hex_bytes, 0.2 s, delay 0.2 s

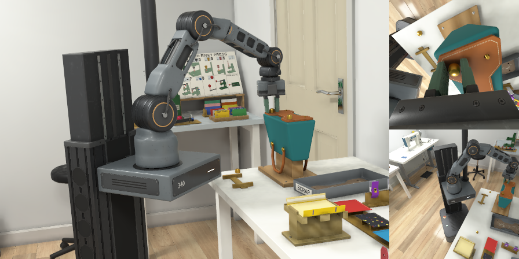R 264 305 2007, 1 100 0, 100 -1 -1, 24. Base. Camera 543, -1 18 98, 100 6 0

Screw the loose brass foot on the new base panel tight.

7FD7FD8057F58082FFBDE800800800
